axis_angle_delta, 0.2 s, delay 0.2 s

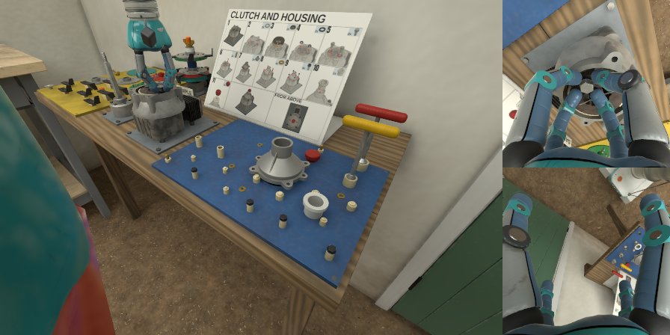R 383 -249 1301, 0 0 -100, 0 100 0, 126, tips 0 -73 123, 72 0 123, 0 72 123, -72 0 123. L 332 583 933, 0 1 -100, -91 -41 -1, 20, tips 0 17 123, 16 0 123, 0 -16 124, -16 0 123. Base. Head 47 37. Camera 135 64 1090, 54 58 -61, 73 -68 0

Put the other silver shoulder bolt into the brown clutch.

right position: 0.0 0.0 0.0
left position: 0.0 0.0 0.2; rotation: -0.01 -0.01 1.00 35.4; gripper: 2.0; thumb: 0.0 0.0 0.0; index: 0.1 0.0 0.1; middle: 0.0 0.0 0.0; ring: -0.1 0.0 0.0
base: 0.0 0.0 0.0
head: -0.1 -0.1
